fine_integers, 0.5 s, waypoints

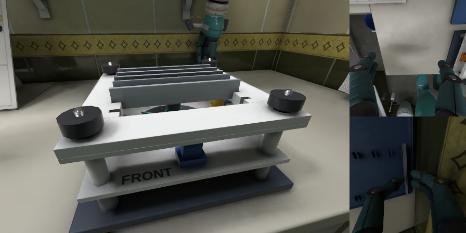R 741 -195 792, 32 3 -95, 94 10 32, 12, tips 0 -15 145, 12 14 146, -12 14 147. L 383 269 903, 0 0 -100, 0 -100 0, 126, tips 0 75 145, 12 -74 147, -12 -74 147. Base. Head -8 29. Camera 181 -12 897, 86 -12 -49, -14 -99 0
74108,-19525,79225,19466,21519,3470,1151,0,-1464,14494,1151,1410,14638,-1152,1384,14653,38251,26873,90345,31380,19,-6,12610,0,7514,14544,1152,-7407,14654,-1151,-7407,14653,0,0,0,-1381,5113

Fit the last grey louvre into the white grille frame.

74477,-19346,76805,19642,21335,3442,1116,0,-1474,14493,1152,1357,14632,-1151,1362,14649,38243,26860,90355,31372,21,-7,12610,0,7515,14544,1152,-7408,14653,-1152,-7408,14653,0,-2,0,-1383,5112
